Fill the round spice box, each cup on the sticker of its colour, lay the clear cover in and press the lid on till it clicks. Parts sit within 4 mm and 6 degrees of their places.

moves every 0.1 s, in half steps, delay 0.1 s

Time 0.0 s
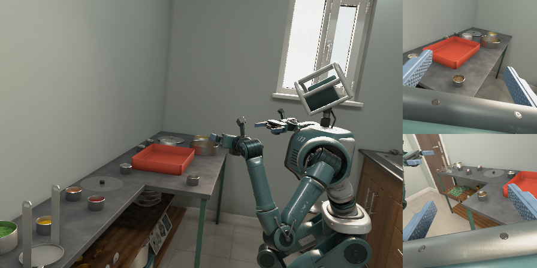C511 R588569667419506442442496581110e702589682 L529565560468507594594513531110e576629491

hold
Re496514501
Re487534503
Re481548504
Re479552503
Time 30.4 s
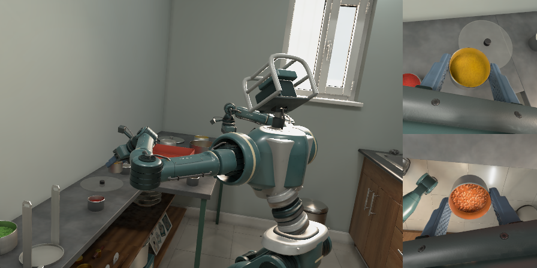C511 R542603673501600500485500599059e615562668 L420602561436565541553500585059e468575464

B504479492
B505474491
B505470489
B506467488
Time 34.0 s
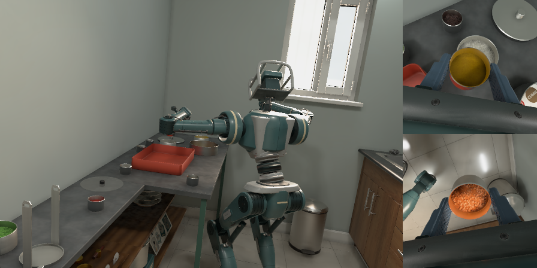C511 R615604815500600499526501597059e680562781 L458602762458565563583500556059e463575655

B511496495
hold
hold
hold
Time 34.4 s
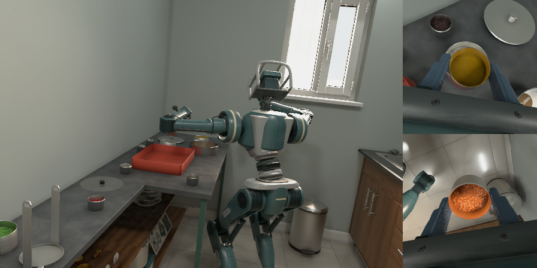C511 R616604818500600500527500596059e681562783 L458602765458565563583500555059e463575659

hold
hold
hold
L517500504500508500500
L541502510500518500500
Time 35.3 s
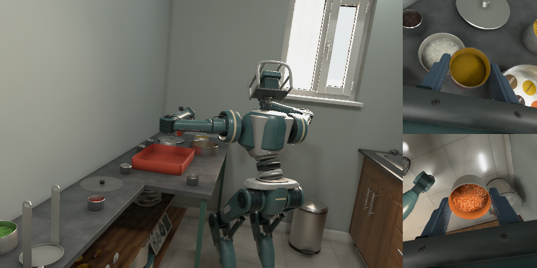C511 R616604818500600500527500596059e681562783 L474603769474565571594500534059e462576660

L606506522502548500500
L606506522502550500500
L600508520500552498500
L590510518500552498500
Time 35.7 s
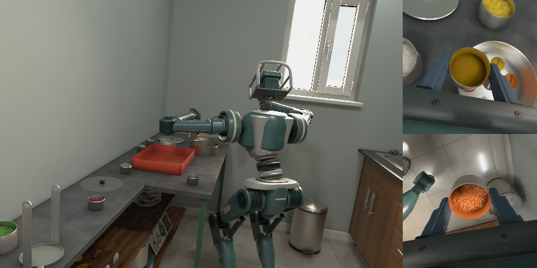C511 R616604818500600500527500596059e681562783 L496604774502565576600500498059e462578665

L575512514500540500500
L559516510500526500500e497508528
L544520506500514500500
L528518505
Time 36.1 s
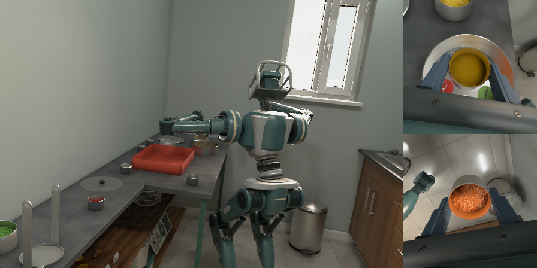C511 R616604818500600500527500596059e681562783 L511608777522565573596500471059e461581672

L512512501
L502504500
hold
hold
L504504515
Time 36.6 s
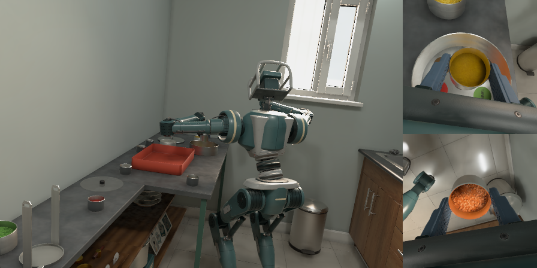C511 R616604818500600500527500596059e681562783 L514610777522565573596500471059e461583675

L510506533500498500500
L513510546
L514510553500498500500
L514518551500496500500
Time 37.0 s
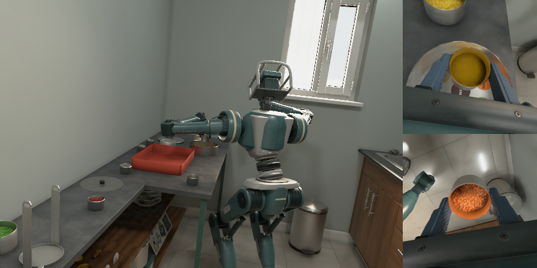C511 R616604818500600500527500596059e681562783 L516611785522565573596500471059e462585682

L512524544
L506536524
L502544509
L502546500
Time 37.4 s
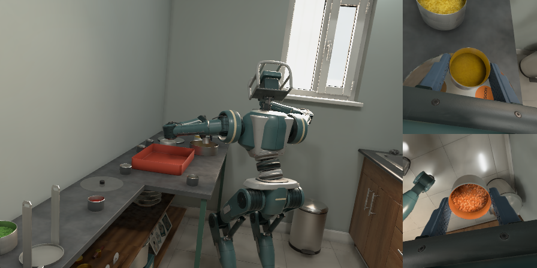C511 R616604818500600500527500596059e681562783 L518619792520565573596500473059e465591691

L502544499
L500536498
L500526500
L500520500
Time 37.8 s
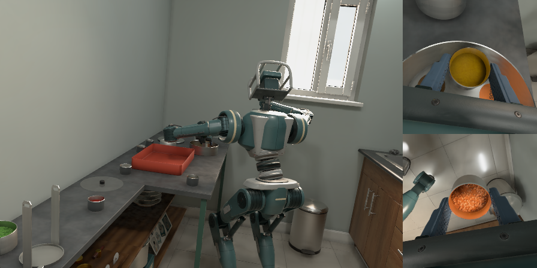C511 R616604818500600500527500596059e681562783 L518626792520565573596500473059e465594690

L500516498
L500508500
L500502500
hold
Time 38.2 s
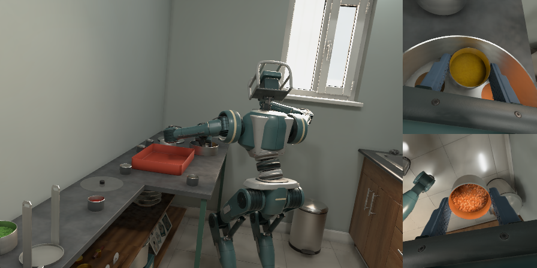C511 R616604818500600500527500596059e681562783 L518629792520565573596500473059e466595690

hold
L500502500500500498510
L500502500500500498505
L500500500500500500500
hold
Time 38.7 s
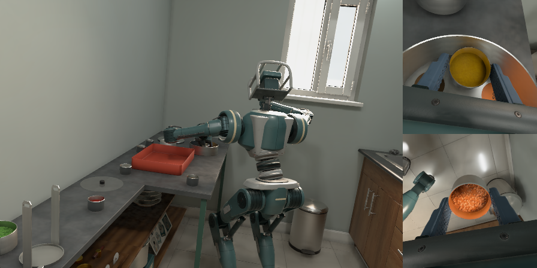C511 R616604818500600500527500596059e681562783 L518629792521565573596500473064e466596690

hold
hold
R482500491500498500500 L500482500
R461500482500496500500 L500462500
R437502472500494500500 L498450501e494472507
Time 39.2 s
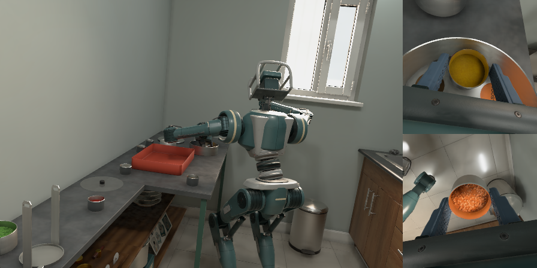C511 R613604816500600500526500597059e680562783 L519627792521565573596500473064e466595690

R420502466500492500500 L496446499
R409504459500490500500 L485444494500492500500
R404504456500490500500 L468444488500484500500
R400502455500490502500 L440450477500472500500
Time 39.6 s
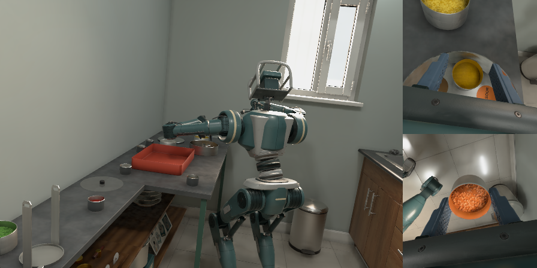C511 R593604808501600500519500598059e664561789 L515614791516565574598500479064e464589689

R401502458501490502500 L414462465500462500500
R403502458502492500500 L403472458500460500500
R403502458500492500500e413488502 L399480457500462500500
R402504456500490502500 L397482457500462502500
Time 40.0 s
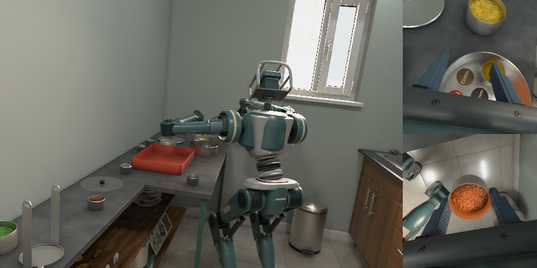C511 R574605800501600500513500599059e651561791 L498607784498564576600499503064e462585680

R402502456500490502500 L398482455500462502500
R403504458500490500500 L398484455502460500500
R401504458500490500500 L398486455502458500500
R403506458502488500500 L404486456500462502500
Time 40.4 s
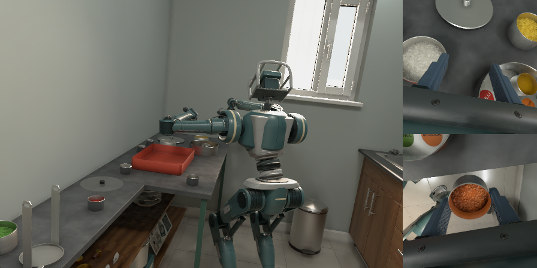C511 R550606789501600499505501600059e625559788 L473603773473564572593500536064e462578664

R407508459501488502500 L415486461500466502500
R415514461500490502500 L435488470500474500500
R428520466500494502500 L458492479500482500500
R452524478 L480496489500490500500
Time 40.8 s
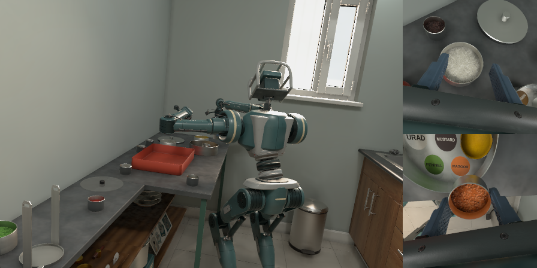C511 R532609781500600500498500600059e607561780 L459601766459564565584500554064e463576658

R474526490502498500500
R488516497 L500500500
hold
hold
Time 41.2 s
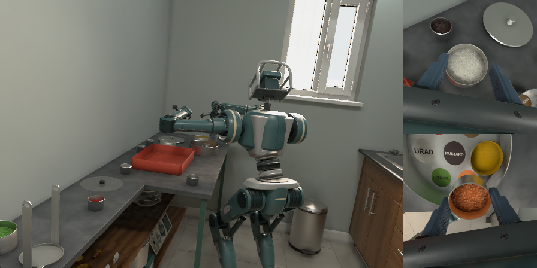C511 R528612780500600500497500600059e603562778 L458600766458564565584500555064e463575658

R502500500
hold
R505508495
R509516490
R506532493
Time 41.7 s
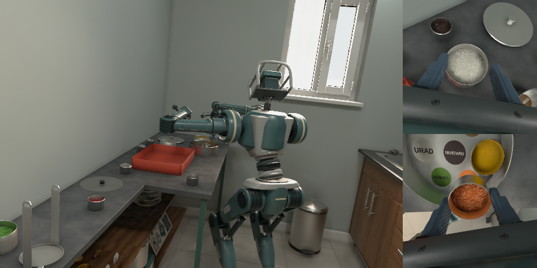C511 R529614779500600501497499600059e605563779 L458600766458564565584500555064e463575658

R502546499
R500554500
R500550500
R500542500
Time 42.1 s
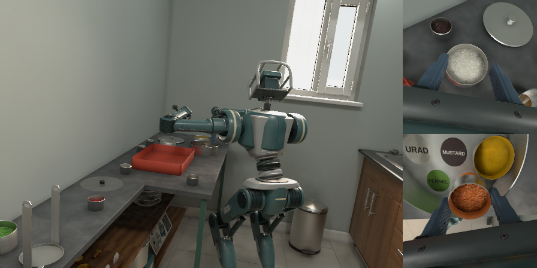C511 R530623778500600500497500600059e605567780 L458600766458564565584500555064e463575658

R500534500
R500526500
R500520498
hold
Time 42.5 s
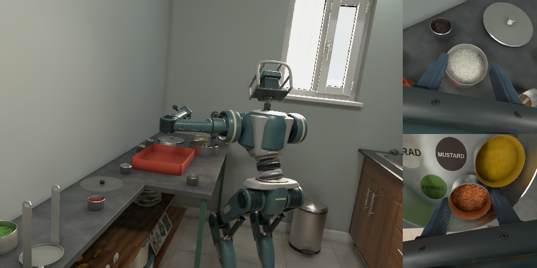C511 R530630778500600500497500600059e605571780 L458600766458564565584500555064e463575658

R500502500
hold
hold
R500500500500500500510
R500500500500500500505
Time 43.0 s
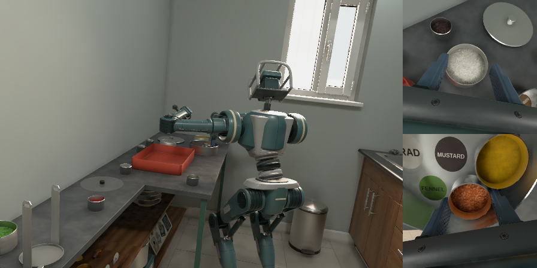C511 R530631778500600500497500600060e605572780 L458600766458564565584500555064e463575658

hold
hold
hold
hold
R500482500 L486504509496500499503
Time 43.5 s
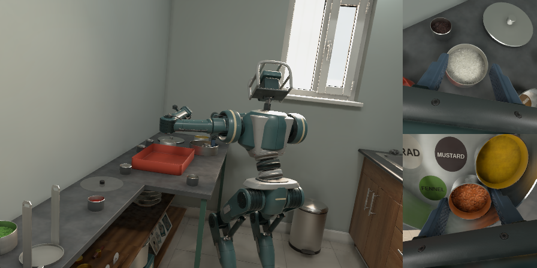C511 R530631778500600500497500600064e605572780 L458600766458564565584500555064e463575658

R500464500 L467510517495500497510
R500452502 L448516527491502494500
R502446500500502500500 L432520535487502493504
R509444506501508506500 L422524541487502493500e494514552
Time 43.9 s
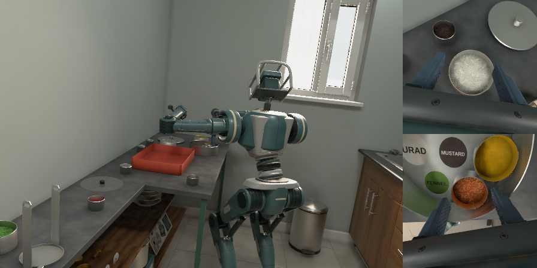C511 R530622778500600501497499600064e605567780 L448604771461570560584500554078e462578665

R519446515503518513500 L418526542485502492500e495512563
R533456525505528522500 L420528542484502490500e498514567
R548466532507536529500 L425536539484502490500
R560474539508542535500 L435540531487500493500
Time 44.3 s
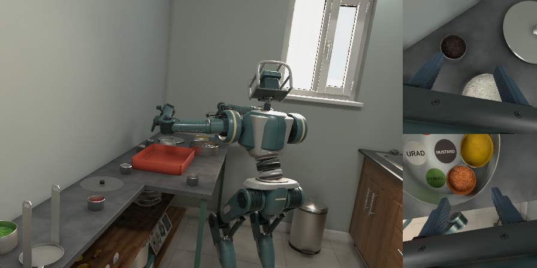C511 R537612783485599506517497599064e620562787 L430610780468579552585500552078e461581679

R570478544508544537500 L449544523493500496500
R576480549508544535500 L468540515
R580480550510544533500 L484534506
R578482550517544531500 L495518503
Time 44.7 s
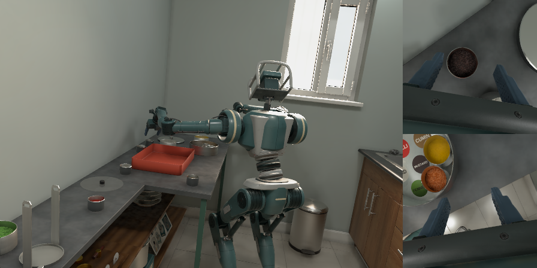C511 R551608792466592519545498589064e640562791 L423618784470581550585500552078e462583685

R576482551524546528500
R576482551526546527500 L500500500
R578482550527546525500
R571482546523542522500e563506485
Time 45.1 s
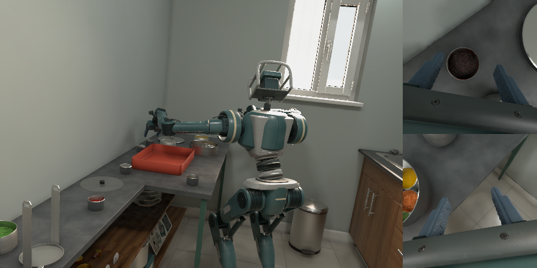C511 R570603804459576551575497566064e667564789 L423619784469581550585500552078e462584686

R558484539520534519500e551504486
R544488529515526514500
R531492518510518511500
R514496510505508505500
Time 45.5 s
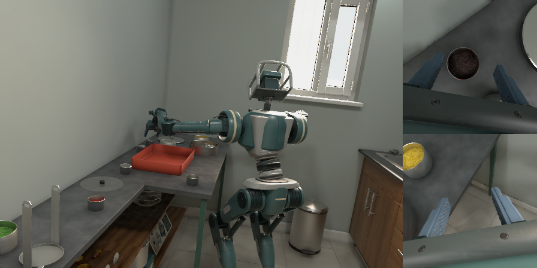C511 R579601810462565566587500550064e674565786 L423619784469581550585500552078e462584686

R503500503502502500500
hold
hold
L497514497
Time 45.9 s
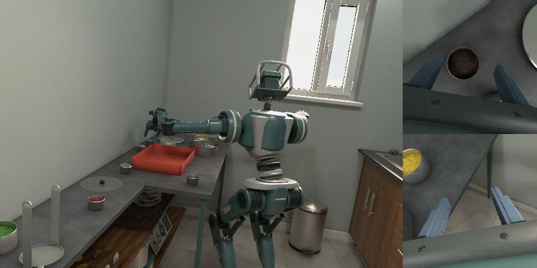C511 R580600811463564568588500548064e675566786 L423619784469581550585500552078e462584686

L491530496
R500500500 L488542497
L489546503500500500497
L492540506500500500497
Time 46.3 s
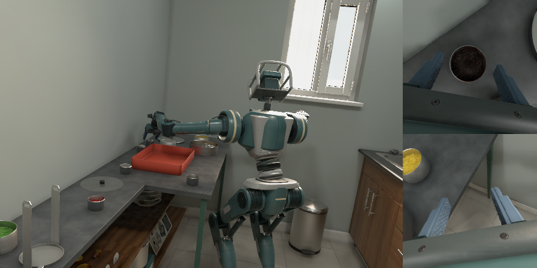C511 R580600811463564568588500548064e675566786 L421627784469581550585500553075e463587686

L497530505500500500477
L497516503
L498506501
hold
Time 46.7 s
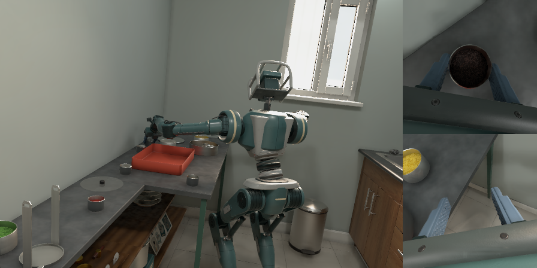C511 R580600811463564568588500548064e675566786 L420631785469581550585500553059e463588687

hold
L502482500500500500492
L502460500500502500500
L506434501500510500500
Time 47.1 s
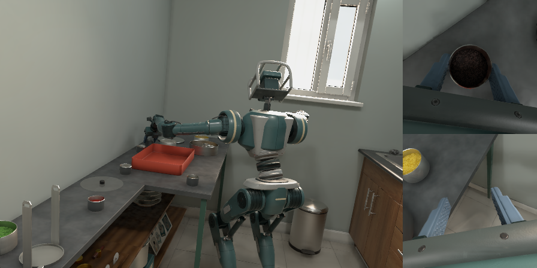C511 R580600811463564568588500548064e675566786 L420629785469581550585500552059e463588687

L516420502500518500500
L539416499500528500500
L567420496500534500500
L590440493500534500500
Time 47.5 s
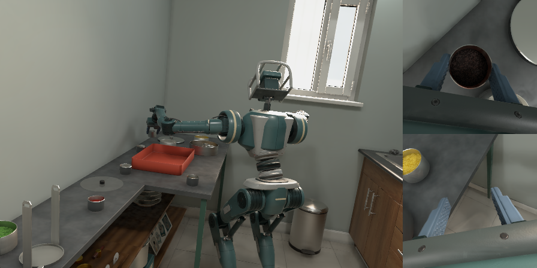C511 R580600811463564568588500548064e675566786 L426612784478581554593500538059e462583686

L605466492500532500500
L613486490500530498500
L618498489500528498500
L618502489500526498500
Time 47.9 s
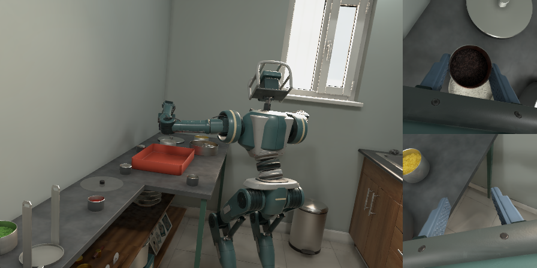C511 R580600811463564568588500548064e675566786 L452606782492581558599501513059e461581678

L616502489500526498500
L618500489499532498500e499496494
L616500489499536498500e500496502
L616500489500538498500e501502506
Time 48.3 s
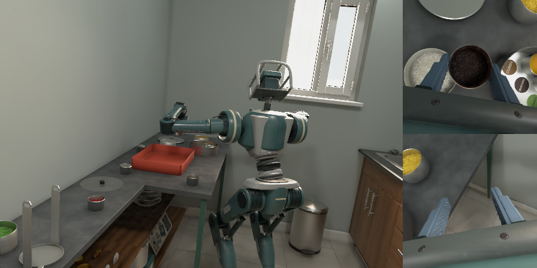C511 R580600811463564568588500548064e675566786 L474606780503581558600500494059e461581676

L618502489500538498500e501506515
L618502489500542500500
L616506489500542500500
L600512487500536498500
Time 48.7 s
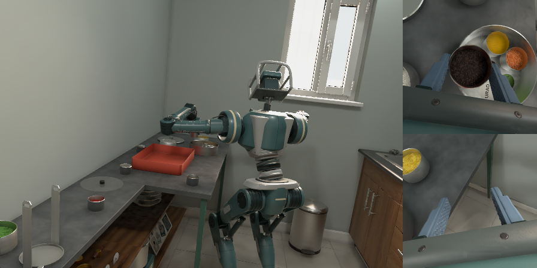C511 R580601811463564567588500548064e675566786 L499606777520581555594501465059e461581679

L583520489500528498500
L553526494500516500500
L530528497
L513518497
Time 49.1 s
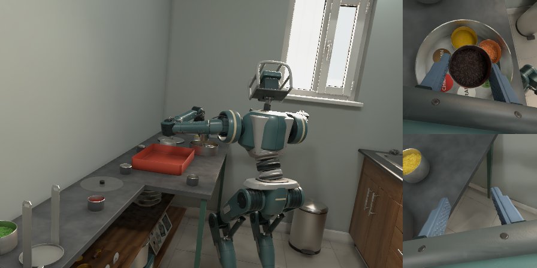C511 R580600811463564568588500548064e675566786 L514611776529581551586500449059e462584684

hold
hold
hold
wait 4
L495506505
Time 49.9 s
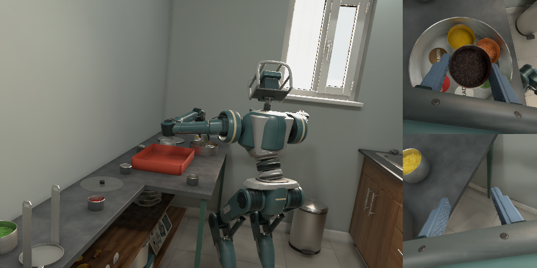C511 R580600811463564568588500548064e675566786 L515612775529581551586500450059e462585684

L491516510
L494532509
L498544501
L500552498
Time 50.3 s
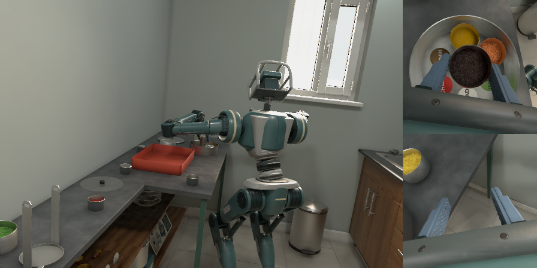C511 R580600811463564568588500548064e675566786 L514617777529581551586500449059e463586685

L500552498
L500542500
L500532500
L500522500
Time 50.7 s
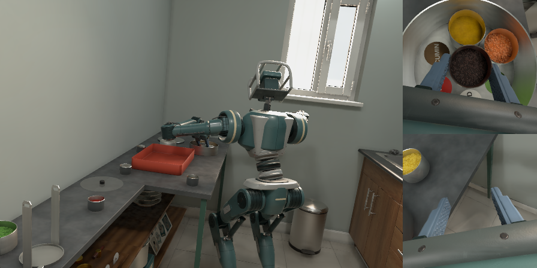C511 R580600811463564568588500548064e675566786 L514627777529581551586500449059e463590683

L500518500
hold
hold
hold
